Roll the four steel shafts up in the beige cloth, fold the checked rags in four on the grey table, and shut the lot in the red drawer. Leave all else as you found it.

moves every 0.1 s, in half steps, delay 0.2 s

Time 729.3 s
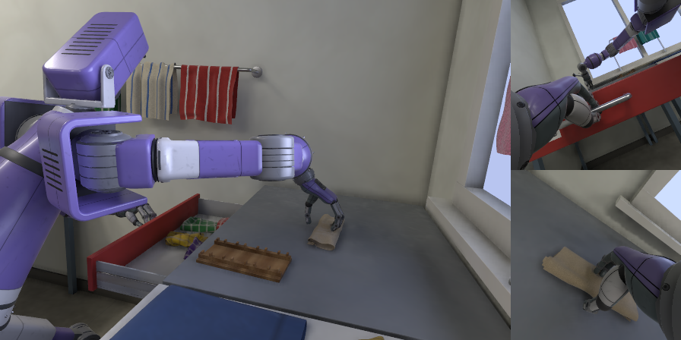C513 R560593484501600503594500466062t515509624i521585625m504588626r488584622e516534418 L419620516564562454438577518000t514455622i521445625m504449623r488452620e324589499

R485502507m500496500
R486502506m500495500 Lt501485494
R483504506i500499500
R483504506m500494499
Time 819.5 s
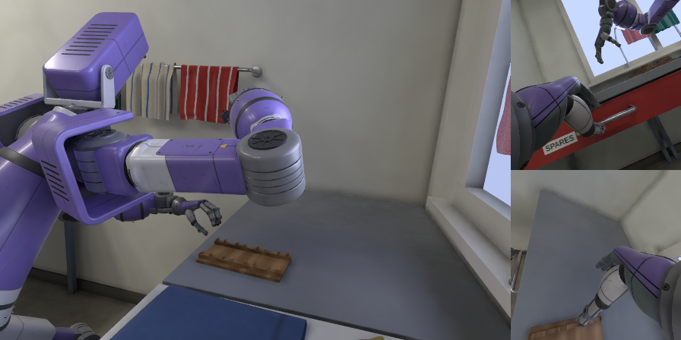C513 R515559455493600494577509563096t515488623i521602625m504606625r487607622e513529370 L474610505564562454438577518032t515477624i521430626m504429625r487429621e361599507

L458480518t500518500i500483500m500483500r500485500
L459480516t500518500i500483500m500483500r500484500
L461480515t500517499i500483499m500483500r500484500
L465484513t500514498i500487498m500486500r500485500
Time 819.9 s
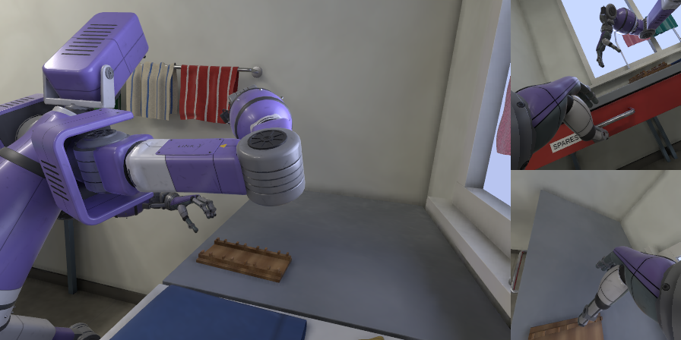C513 R515559455493600494577509563096t515488623i521602625m504606625r487607622e513529370 L465606508564562454438577518070t515496625i521410626m504411625r487411622e353597509

L469486512e472486506
L476488510e477486506
L480490509e482490505
L486494506
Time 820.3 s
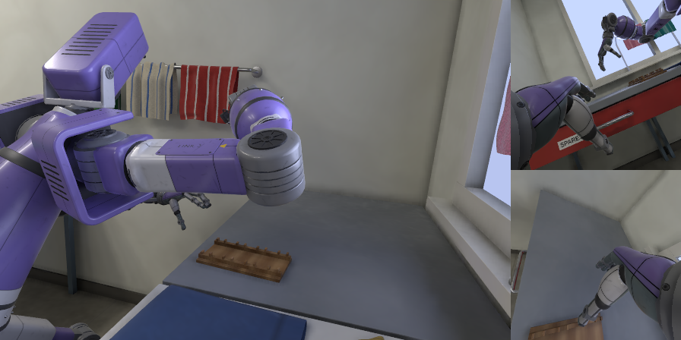C513 R515559455493600494577509563096t515488623i521602625m504606625r487607622e513529370 L458603511564562454438577518096t515512623i521397625m504394626r487394622e347594510

L492496503
hold
hold
hold
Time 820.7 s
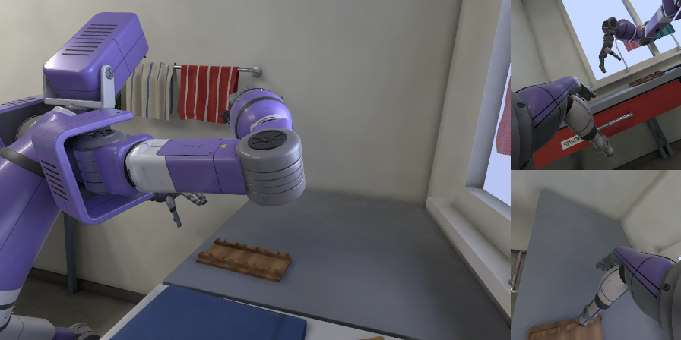C513 R515559455493600494577509563096t515488623i521602625m504606625r487607622e513529370 L456601512564562454438577518096t515512623i521397625m504394626r487394622e346593510

hold
hold
hold
hold
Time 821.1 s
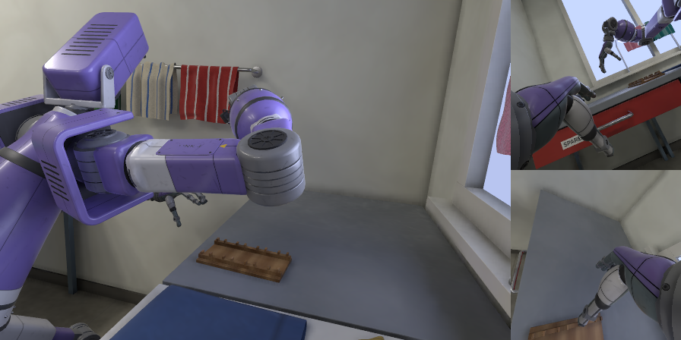C513 R515559455493600494577509563096t515488623i521602625m504606625r487607622e513529370 L456601512564562454438577518096t515512623i521397625m504394626r487394622e346593510

hold
hold
hold
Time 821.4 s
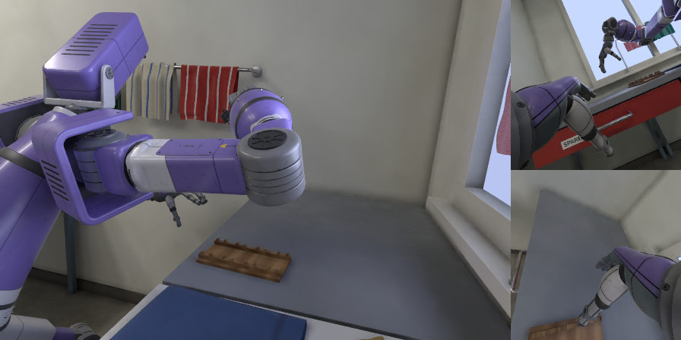C513 R515559455493600494577509563096t515488623i521602625m504606625r487607622e513529370 L456601512564562454438577518096t515512623i521396625m504394626r487394622e346593510

hold
hold
hold
hold
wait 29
done
